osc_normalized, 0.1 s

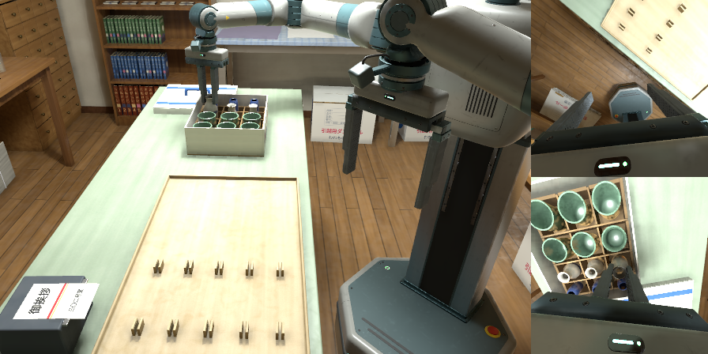R 322 -730 105, 0 0 -100, 43 -90 0, 29. L 550 67 257, 0 0 -100, 0 -100 0, 128. Base. Camera 1094 366 632, -58 -62 -53, -73 68 0

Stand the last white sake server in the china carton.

[0.000, 0.000, 0.000, 0.000, 0.000, 0.000, 0.71, 0.000, 0.000, 0.000, 0.000, 0.000, 0.000, -1.00, 0.000, 0.000, 0.000]
